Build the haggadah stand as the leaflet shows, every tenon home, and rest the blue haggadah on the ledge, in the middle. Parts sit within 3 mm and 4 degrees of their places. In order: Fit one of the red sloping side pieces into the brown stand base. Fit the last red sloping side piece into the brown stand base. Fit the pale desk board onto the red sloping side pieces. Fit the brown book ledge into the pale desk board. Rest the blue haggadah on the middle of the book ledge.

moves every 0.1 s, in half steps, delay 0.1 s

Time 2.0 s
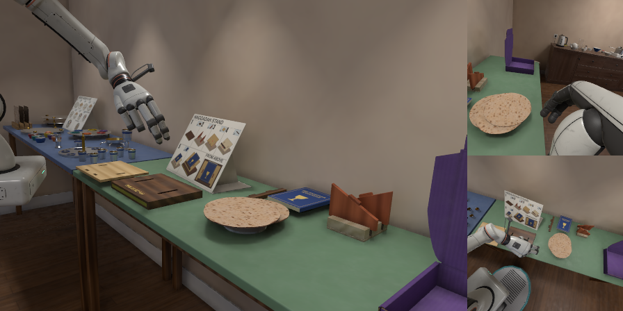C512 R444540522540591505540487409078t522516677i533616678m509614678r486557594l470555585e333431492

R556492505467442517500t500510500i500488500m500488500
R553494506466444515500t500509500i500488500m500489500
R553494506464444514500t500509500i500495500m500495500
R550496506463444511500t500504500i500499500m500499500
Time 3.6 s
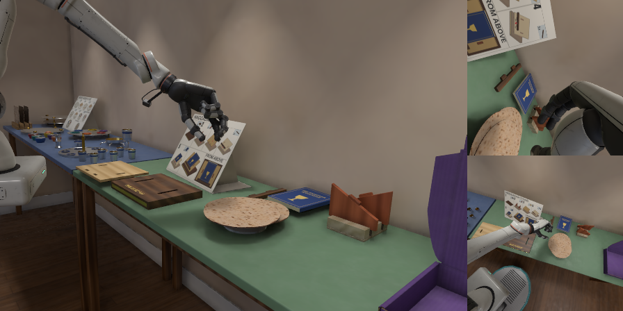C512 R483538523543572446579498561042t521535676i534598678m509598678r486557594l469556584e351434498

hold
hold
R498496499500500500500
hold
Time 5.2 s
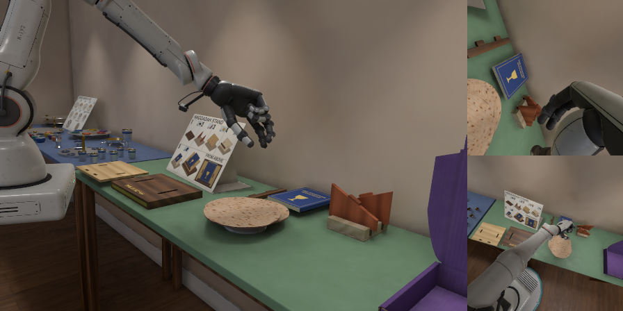C512 R518538501546570446576500565042t521535676i534598678m509598678r486557594l469556584e385434475

B541447500
B539448500
B538451500
B535454500
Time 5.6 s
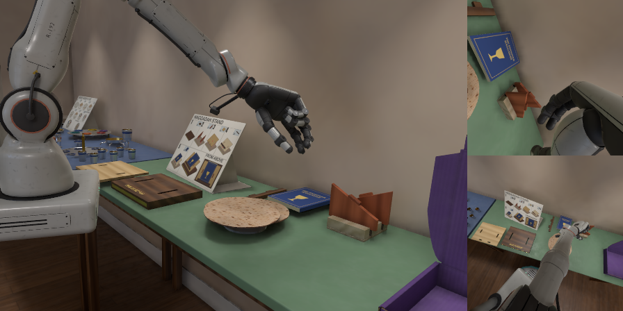C512 R543538484546571446576500565042t521535676i534598678m509598678r486557594l469556584e410434459

B531460500
B526466500
B522472500
B517478500
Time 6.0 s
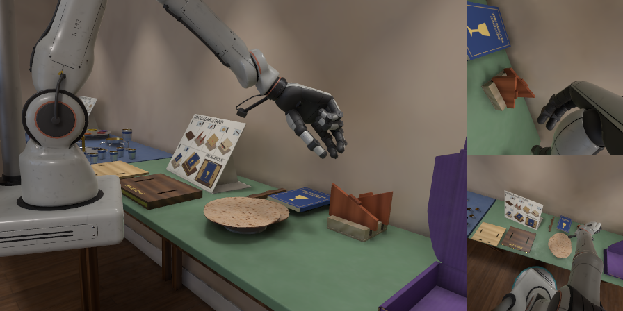C512 R562538471546571446576500565042t521535676i534598678m509598678r486557594l469556584e429434446

B511486500
B505494500
hold
hold
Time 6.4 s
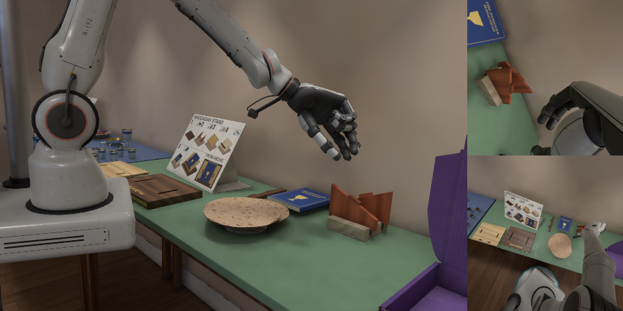C512 R569538467546571446576500565042t521535676i534598678m509598678r486557594l469556584e436434441

hold
hold
hold
hold
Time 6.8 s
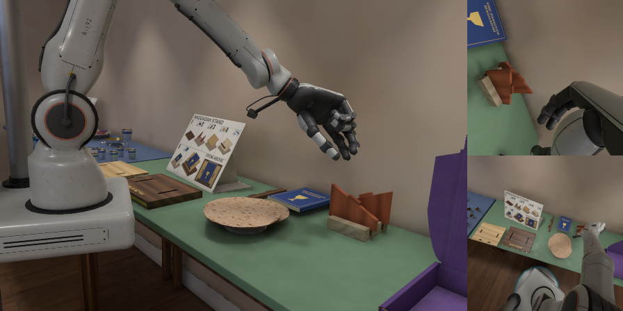C512 R569538467546570446576500565042t521535676i534598678m509598678r486557594l469556584e436434441

R508504506
R521510517
R539522534499498502500
R554530549
R567536559499498502500
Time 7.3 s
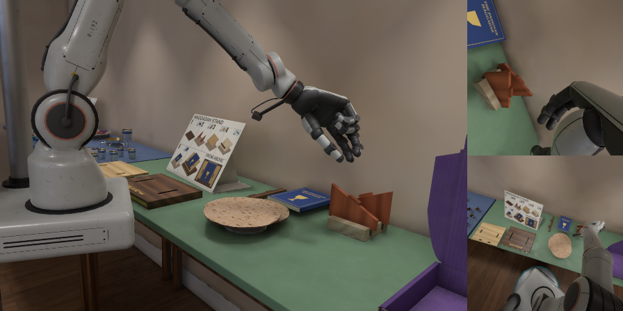C512 R574540471545571446576501565042t521535676i534598678m509598678r486557594l469556584e442437445

R573538564
R575538565
R575538565
R572536562503496495500
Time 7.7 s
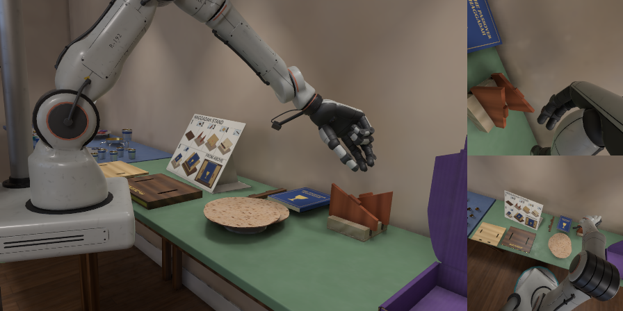C512 R589550485544571445576503565042t521535676i534598678m509598678r486557594l469556584e459447455

R562532555
R547522541
R531512524503498495500
R515502510
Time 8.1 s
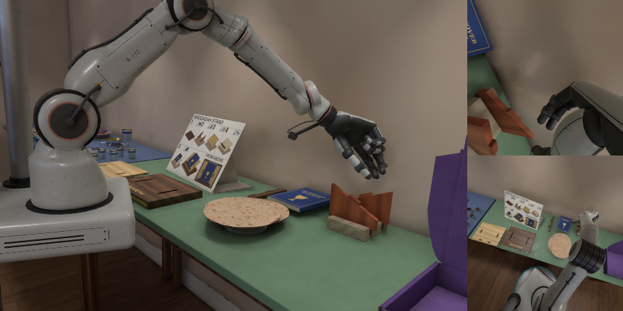C512 R602557496545571446576502565042t521535676i534598678m509598678r486557594l469556584e470460463

R505498503
R500494500
hold
hold
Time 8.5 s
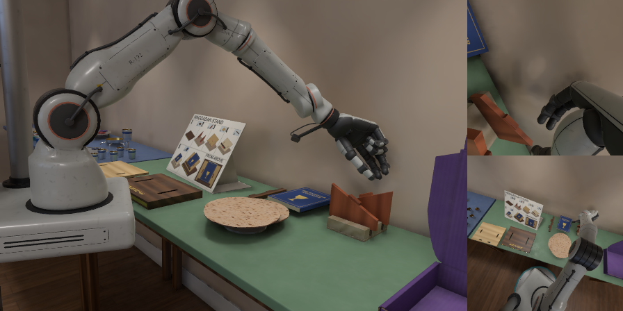C512 R605558499546571447575500566042t521535676i534598678m509598678r486557594l469556584e472462464

hold
R499496497
R497494496
hold
R499498497
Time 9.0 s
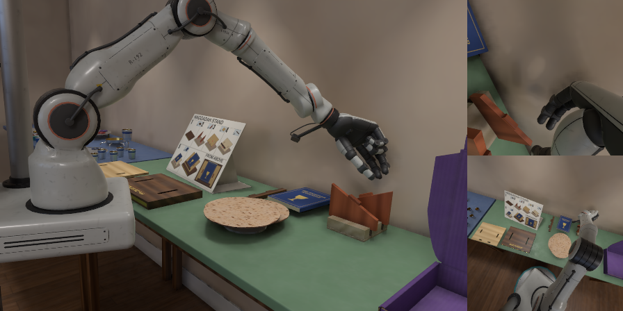C512 R605558498547571447575500566042t521535676i534598678m509598678r486557594l469556584e471461463

hold
hold
R499508497t500504501i500495500m500496500
R502520496
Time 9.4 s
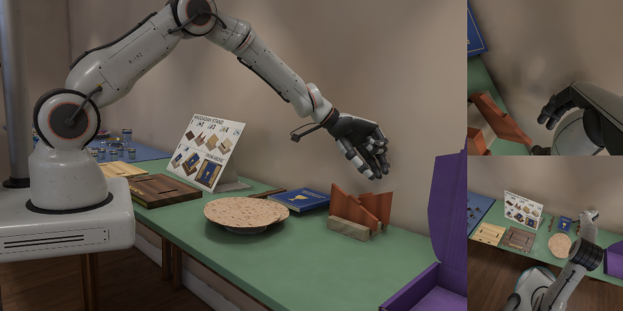C512 R605558498547571447575500566042t521535676i534598678m509598678r486557594l469556584e472461463

R507538495499500497500t500505500i500495500m500495500
R509550495m500499499
R504558495t501509498i499495499m500496499r500501497l501500498
R502556496t500501500i500499500m501500500r500500499l501500500
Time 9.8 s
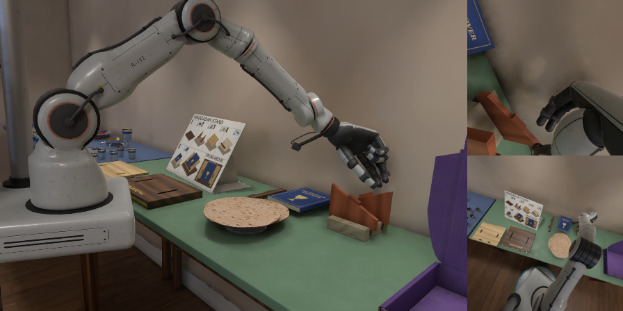C512 R607566498547570447575499566032t521540677i534592678m509593678r486557594l469556584e475465465

R499548497t500505499i499497499m500498500r500500498l501500499
R499542497t499496501i500502500m500500501r500500502l500500501
R499528497l500500501
R499518497
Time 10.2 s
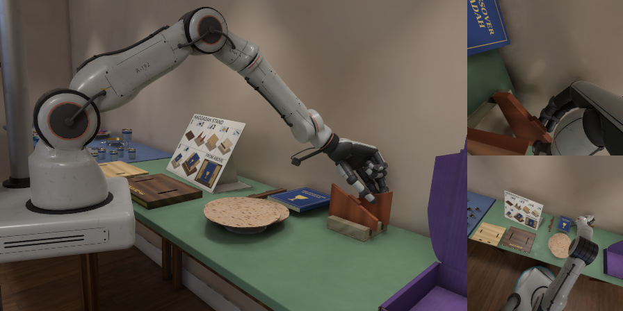C512 R607577498547570447575499566025t522544676i533590677m509592677r486557593l470556583e478471466

hold
hold
hold
Rt500506500i500496500m500494500
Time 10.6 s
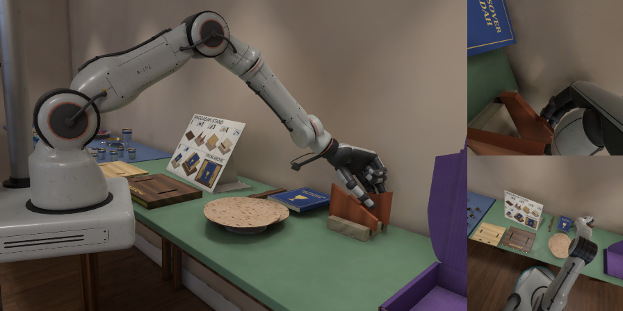C512 R607580498548570447575499566030t521541677i533592678m509592678r486557594l470556584e479472467

Rt500512500i500490500m500489500
Rt500512500i500489500m500489500
Rt501504499i500499500m500498499r500500499
Rt502514495i499494498m500493497r500500497l501500498
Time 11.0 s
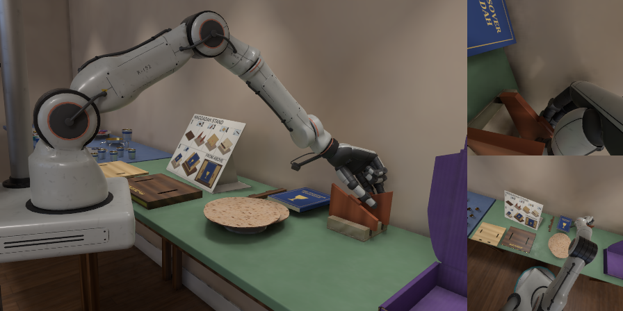C512 R607580498548570447575499566010t521551677i533582678m509582678r486557594l470556584e479472467

Rt503523491i498490496m499489494r500500496l501500496
R498492499t503529489i498486495m499485494r500500496
R498482499t503532486i497485494m499484492r500500496l501501496
R499462497r500500496l501501496
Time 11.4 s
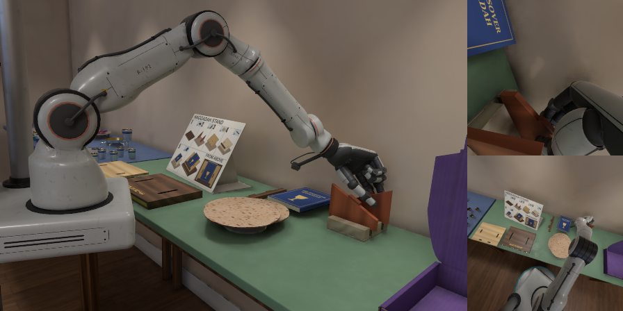C512 R607579498548570447575499566007t522554675i533582677m509582677r486557590l470556581e479472467

R499440497t503530487r500500496
R492424503500498500500t503529488i498486495m499484493r500501496l500501497
R482420509500496500500t503528489r500501496l500501497
R462428524500494500500
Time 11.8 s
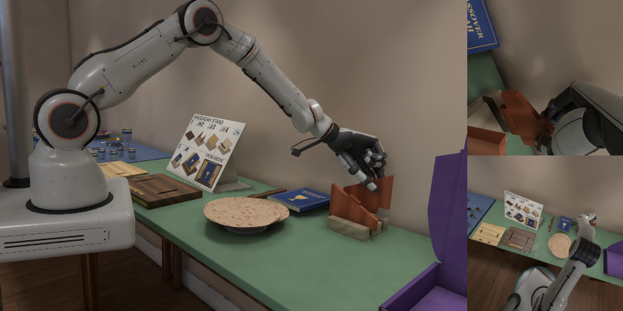C512 R606566498549570447574499567006t522555675i533582677m509582677r486557585l470557576e475466465

R437444543498488499500t502525490i498487495m498486493r499501496l500501497
R414460558496482498500t502524491i498488496m498487494
R396468567496478498500t501523491i498489496r499502498l500501498
R387472572498476499500t501522492m500488495r500502499l500501499
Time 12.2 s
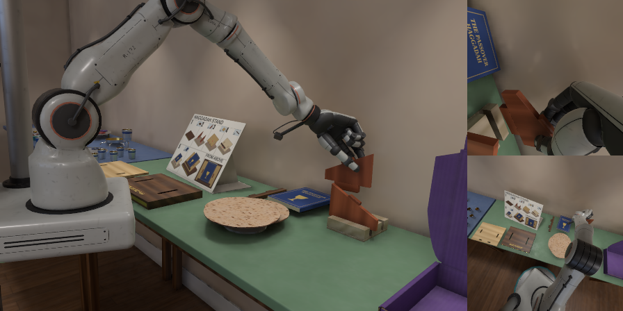C512 R592554509555568452566499575006t522554675i533582677m508581677r486558581l469559573e464455464

R386474574499476497500t501521492r500502499
R384478570499474497500r500502499
R384482566500474500500
R380484560502474501500
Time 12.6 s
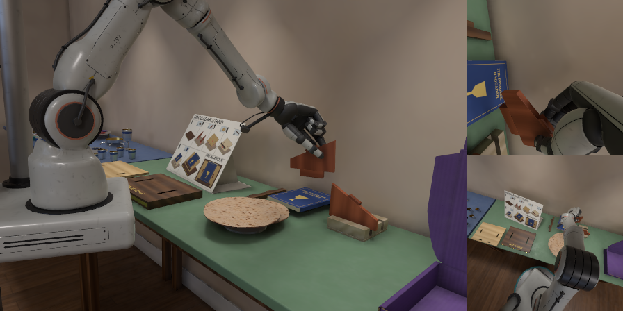C512 R568549526566566464550498587007t522554675i533582677m509581678r486561580l469560572e450445463

R375488551502472501500i499490496
R370494544499472502500
R368500538498472504500t501520492
R370502535500470504500t500521492
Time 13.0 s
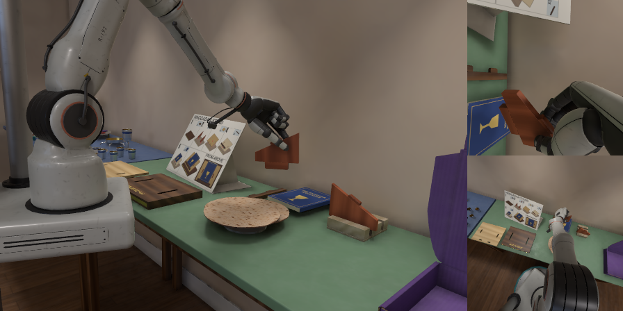C512 R541546539573565478531498595006t522554675i534582677m509581678r486561580l469560572e436438458

R371500533503470504500
R371500533503470504500
R369502536502468505500t501522492i498489496m499488494
R371500537502468505500
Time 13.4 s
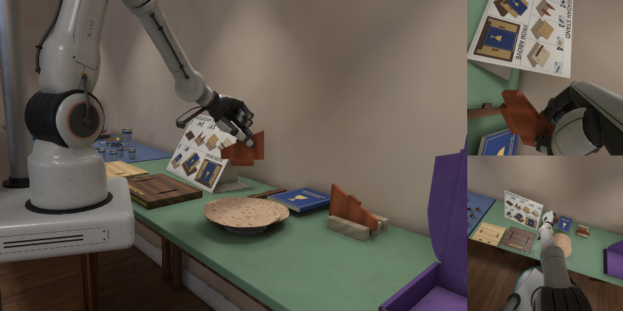C512 R513546548575566496508497600007t522554675i534582677m509581678r486561580l469560572e425434451

R372500536502468505500
R371502537502466505500
R374508539502466505500
R376516544499466506500
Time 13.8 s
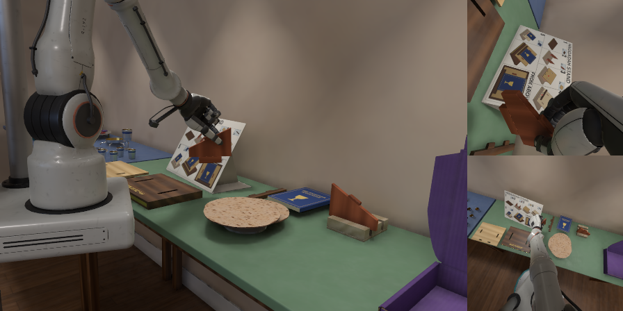C512 R484547558573567515484496599006t522554675i534582677m510581677r486561580l469560572e419432445

R383526550497468507500
R385534553496468509500
R386540556496468509500
R388542557494470508500
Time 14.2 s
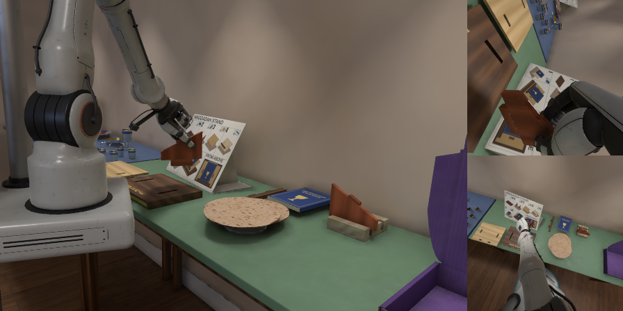C512 R459554570565570529461498592006t522554675i534582677m510581677r486561580l469560572e417433449

R387544559494470508500
R391542556497470507500
R399538553497472507500
R417532542497478505500
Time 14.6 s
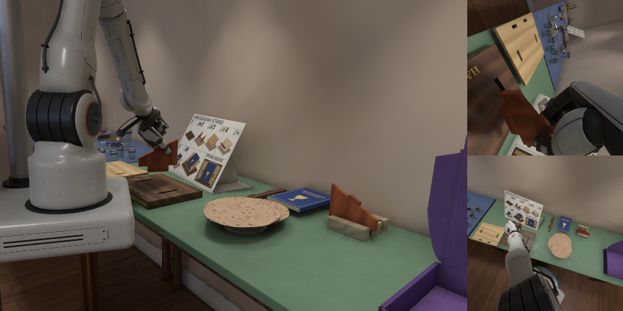C512 R435563583556574538443501582006t522554675i534582677m510581677r486561580l469560572e416436462

R441522529497486505500
R465512517500490504500
R486504506
hold
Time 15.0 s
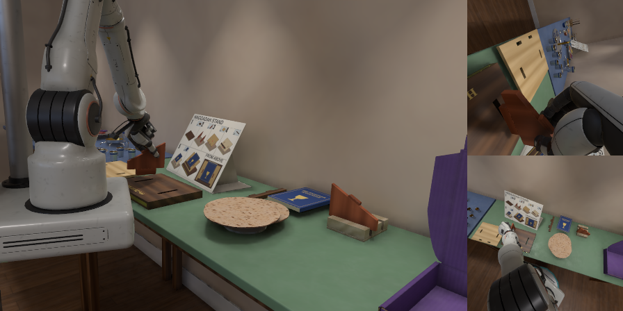C512 R424568590551575542435501576006t522554675i534582677m510581677r486561580l469560572e414439469

hold
hold
hold
hold
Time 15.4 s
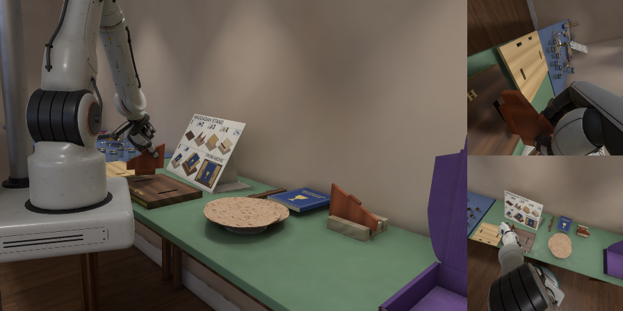C512 R423568590550575543435500576006t522554675i534582677m510581677r486561580l469560572e414440470

hold
hold
R501502503499498502500
R499504506501496503500
R497506507501494503500
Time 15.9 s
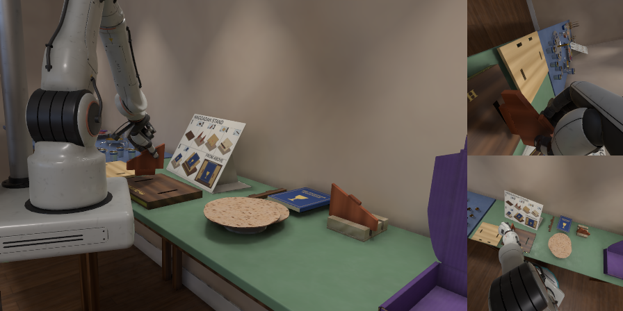C512 R423568590549576543434500575006t522554675i534582677m510581677r486561580l469560572e414440470

R496508509502494501500t500522492m498487493
R496510509
R493510505
R494508504t500523491
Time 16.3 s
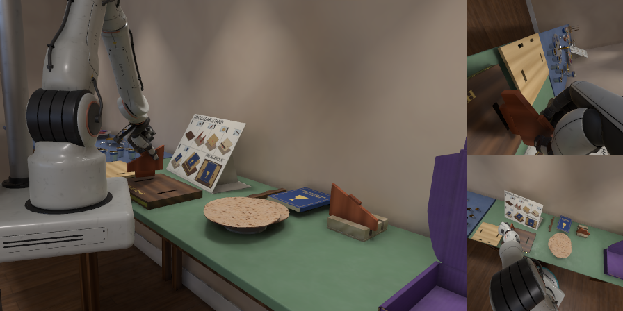C512 R422571593547576545432499573006t522554676i534582677m508581677r486561580l469560572e414441473

R496506503
R497508501t500524491
R498510499i498488496
R501510498
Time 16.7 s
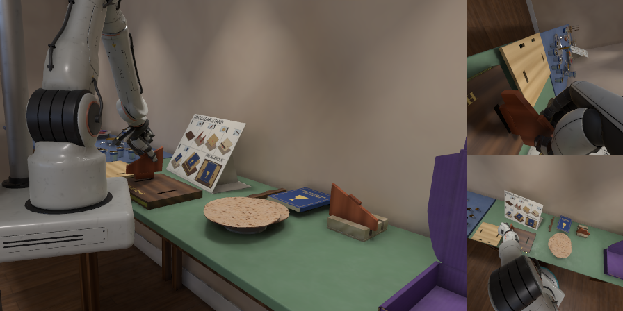C512 R421573593547576545432499573006t522554675i534582677m508581677r486561580l469560572e414443475

R501510498
R503506499
R504502502
R504500502
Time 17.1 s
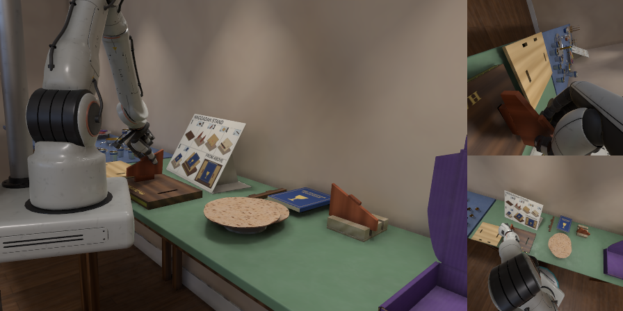C512 R422575594547576545432499573006t522554675i534581677m508581677r486561580l469560572e414444477

R503502499501498498500t500523492i498489496m500487494
R495506496505498494500
R493512492509500491500
R494522490509500491500t500521492i498490496m499487494
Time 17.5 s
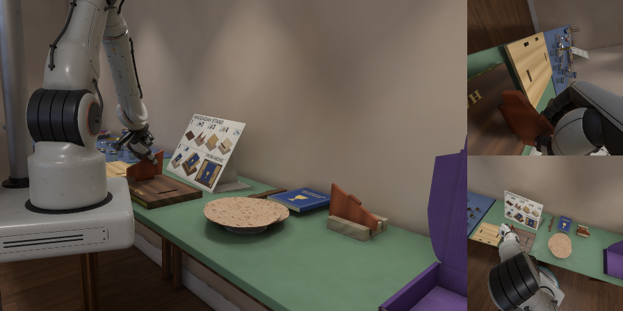C512 R421576594549573547431499573006t522554676i534581677m509581677r486561580l469560572e414444478

R495526491505500494500
R498516495t500519493i498491497m499488494
R499504497
hold
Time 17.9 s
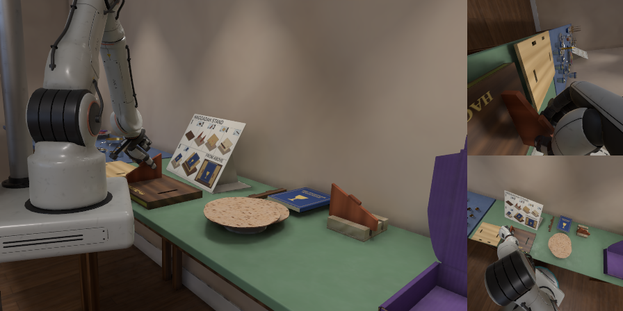C512 R420580593552570549432499573007t522554676i533582677m509581677r486561580l469560572e412446481

hold
R501500498t500510497i499495498m499494497
Rt500501500i501500500m500499500
Rt500499500i500501500m500501500
Rt500499500i500502500m500502500
Rt500498500i499502500m500502500
R501496498t500498500i500503500m500503500
R501486498t500490500i500509500m500509500r500497504l501497503
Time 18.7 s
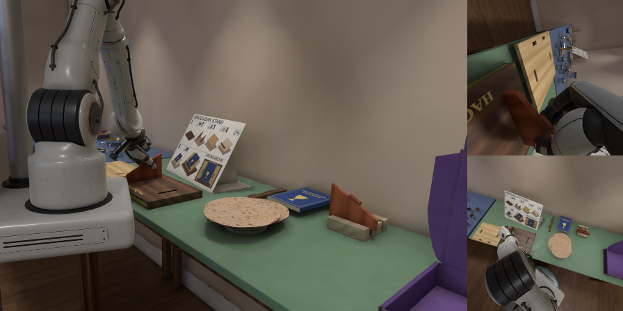C512 R420580593552570549432499573012t521551676i533584677m509584678r486561580l469560572e413446481

R501474498t500485500i500514500m500514500r500496505l500498504
R502452496i500511500r500498509l501497508
R507432495499502502500r500499506l500499505
R530426484496510503500t500497500
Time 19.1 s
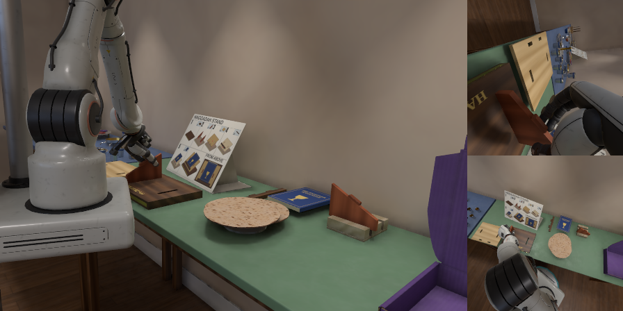C512 R420575592552570549431499573038t521538676i533597678m509596678r486557585l469557577e413443477

R557434470493518505500r500500503l500500502
R589446454491526509500r500500503l501500502
R610462442488534512500r500500503l501500502
R623470435488538516500r500500503l501500502
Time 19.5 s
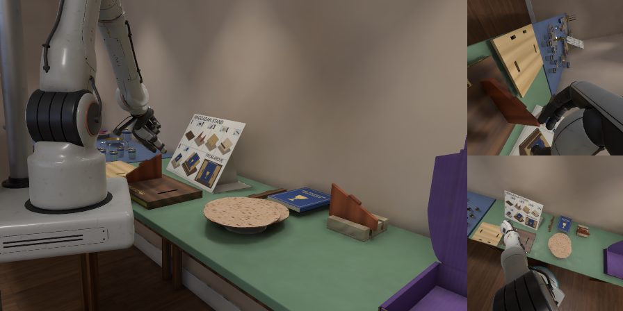C512 R432561586554574540441499580042t521535676i533598678m509598678r486557591l469556581e415436463

R627472435489540517500l500500502
R632474433489542517500
R633478431491542518500l500499502
R629484431492540516500
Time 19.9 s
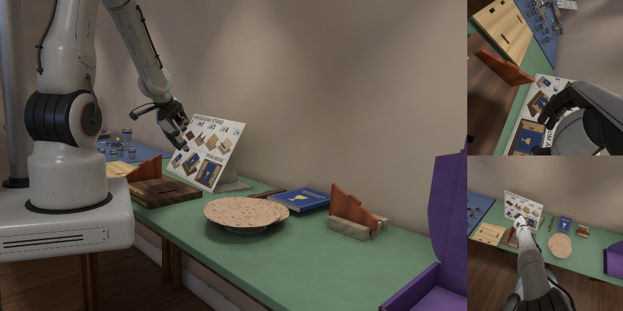C512 R458555571551584518466500594042t521535676i533598678m509598678r486557593l469556584e419433452

R624490433495536515500
R618494435495534515500l501500500
R613494437496534518500
R611496436496536518500
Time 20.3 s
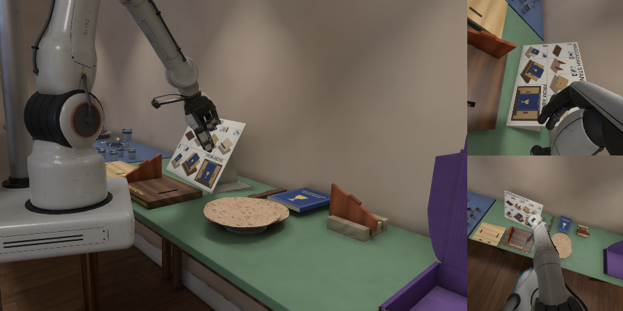C512 R479553558543590504490501599042t521535676i533598678m509598678r486557594l469555585e422433448

R608496437498534517500
R607496434498534517500
R607496434500534518500
R613494432502536519500
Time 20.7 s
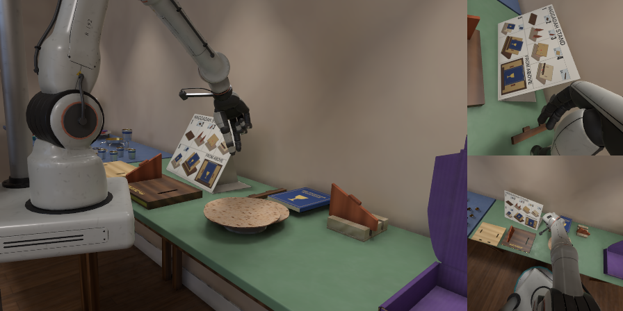C512 R502551545528596494514502599042t521535676i533598678m509598678r486557594l470555585e428434448

R614494431504534520500
R617494428506534519500
R618494426509534518500
R617494428511532519500
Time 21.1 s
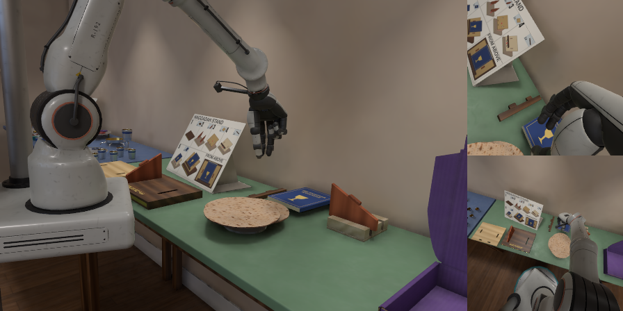C512 R529551528508599492542504591042t521535676i533598678m509598678r486557594l470555585e439437449

R618496426514530518500
R615504429514526518500
R614514431515524516500
R615524432517524515500
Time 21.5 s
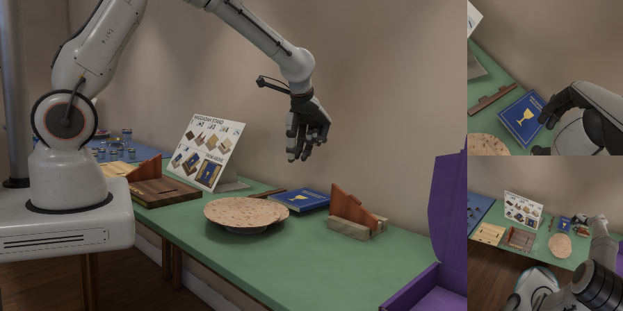C512 R551550514493600501558504581042t521535676i533598678m509598678r486557594l470555585e455443447

R611530436517522515500
R604532441518518513500
R592532447518516509500
R566524461513512504500
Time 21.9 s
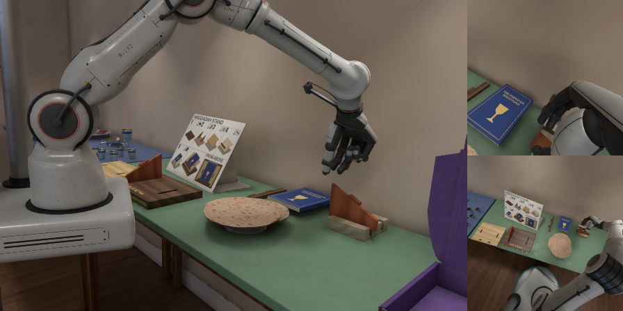C512 R578557499479596517571503570042t521535676i533598678m509598678r486557594l470555585e476458443

R540514477509506500500
R520506492
hold
hold
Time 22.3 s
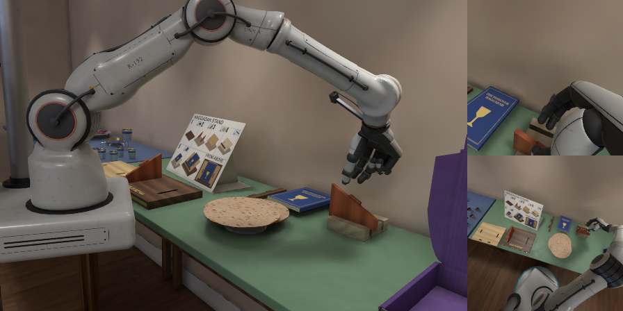C512 R588561493477594525575500567042t521535676i533598678m509598678r486557594l470555585e484467439

hold
R498498499500502500500
hold
R498504499t500504500i500497500m500495500
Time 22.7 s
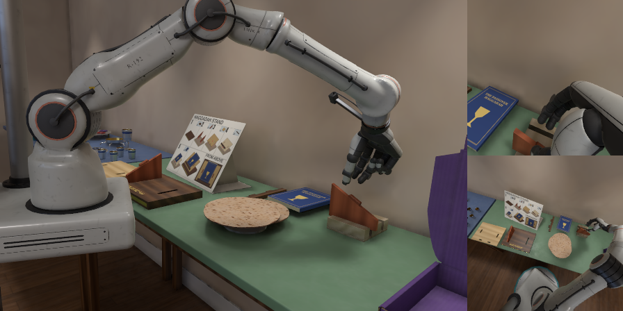C512 R588561493478594525575500566042t521535676i533598678m509598678r486557594l470555585e484467439

R497512501
R497528501499500497500m500495500
R497544501t500503500i500497500
R498552499t500501500i500501500
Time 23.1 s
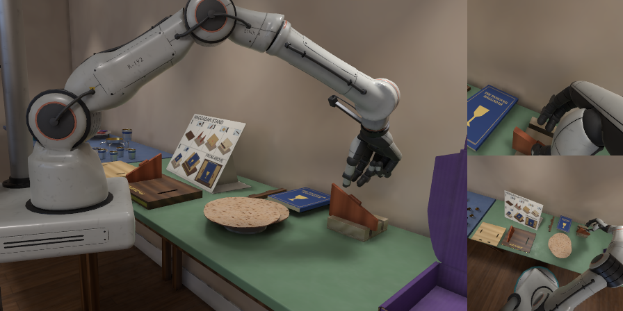C512 R588564493479594525575499566035t521539676i533595678m509593678r486557594l470555585e484468440

R500552500501502498500t501510498i500496499m500495498r500500497l500501497
R498548499t500501500i500498500m500499500r500499500l500501500
R496544498t500506499i500497500m500497499r500500499l500500499
R498534499t499496501i500502501m500503501r500500502l500500502
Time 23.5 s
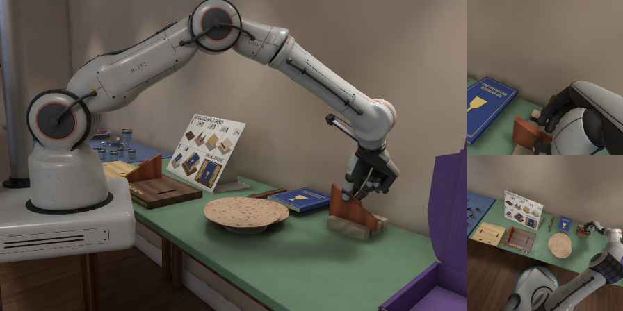C512 R589576493479595525576499565025t522545675i533592677m509590677r486557592l470556583e487472440

R498522499i500500501m500502501
R498510499
hold
hold
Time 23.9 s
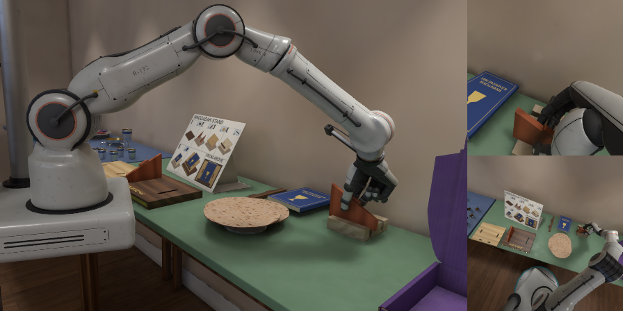C512 R589581493480595525576499565030t521542676i533593678m509592678r486557594l470556585e489474440

hold
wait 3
R497496501
hold
hold
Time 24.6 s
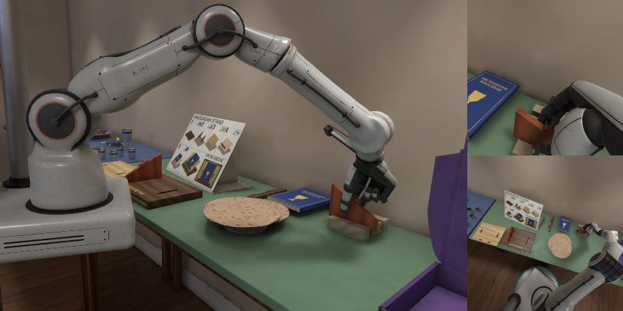C512 R588581493480595525576499565030t521541676i533592678m509592678r486557594l470556585e489474440

hold
Rt500505501i500493500m500494500
Rt500510501i500488500m500489500
Rt500512500i500488500m500488500
Rt501510497i499494498m500495498r500500499l501500499
